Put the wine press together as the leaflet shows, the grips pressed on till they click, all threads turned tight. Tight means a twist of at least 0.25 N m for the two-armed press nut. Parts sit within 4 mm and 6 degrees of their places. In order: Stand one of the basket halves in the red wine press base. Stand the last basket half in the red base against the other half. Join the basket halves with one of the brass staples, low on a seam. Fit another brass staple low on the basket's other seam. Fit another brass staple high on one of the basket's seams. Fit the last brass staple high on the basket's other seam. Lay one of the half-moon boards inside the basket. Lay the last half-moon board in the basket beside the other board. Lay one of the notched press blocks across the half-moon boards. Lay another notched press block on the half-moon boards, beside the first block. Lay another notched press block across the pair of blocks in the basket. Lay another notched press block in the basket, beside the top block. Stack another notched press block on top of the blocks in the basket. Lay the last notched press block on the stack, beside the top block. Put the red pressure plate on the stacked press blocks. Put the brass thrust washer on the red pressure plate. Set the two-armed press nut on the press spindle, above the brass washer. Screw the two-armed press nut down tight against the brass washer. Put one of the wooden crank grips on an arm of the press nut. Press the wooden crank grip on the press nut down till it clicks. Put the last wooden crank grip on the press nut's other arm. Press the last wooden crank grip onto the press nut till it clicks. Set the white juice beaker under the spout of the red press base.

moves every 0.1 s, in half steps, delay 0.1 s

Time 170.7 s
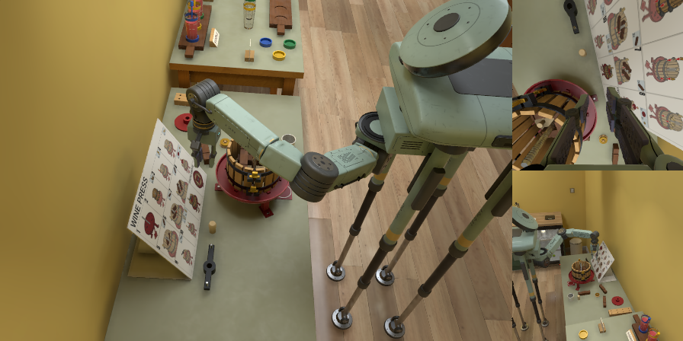C549 R475742469499600498403500525029e546695415

B500491500
B500488500
B500485500
B500482500
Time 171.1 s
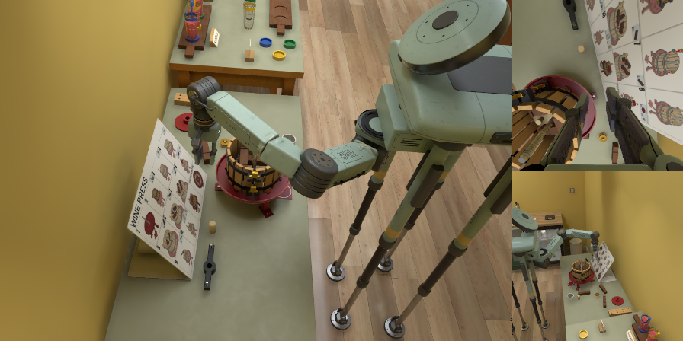C549 R475742472499600498403500525029e546695419

B500479500
B500476500
B500473500
B500471500
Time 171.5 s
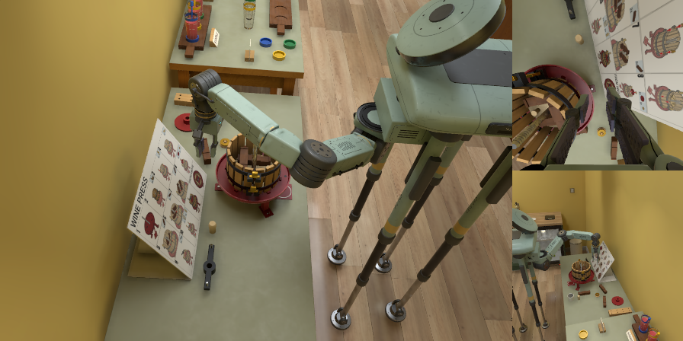C549 R475742481499600498403500525029e546695428

B500469500
B500467500
B499465500
B499463500
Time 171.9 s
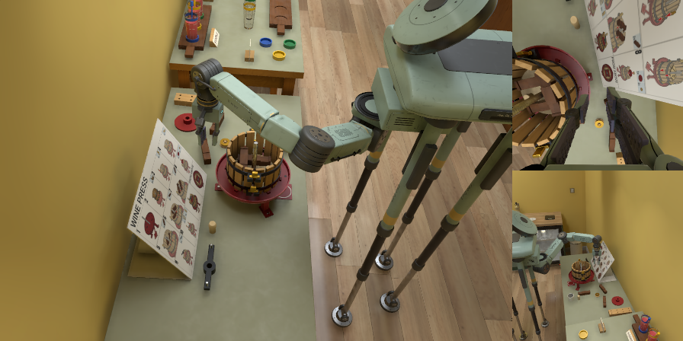C549 R475742494499600498403500525029e546695441

B500461500
B500459500
B500458500
B500457500
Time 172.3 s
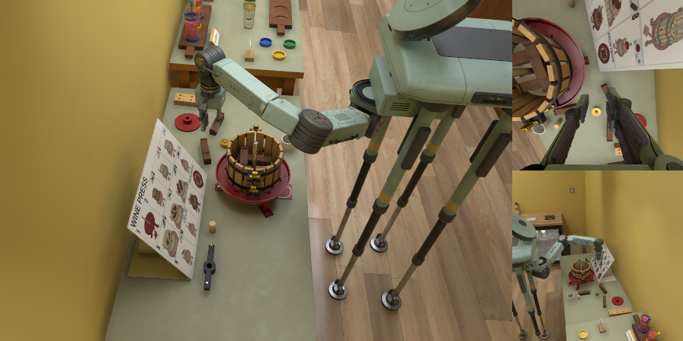C549 R476742511499600498403500525029e547695458

B500456500
B500455500
B500454500
B500454500
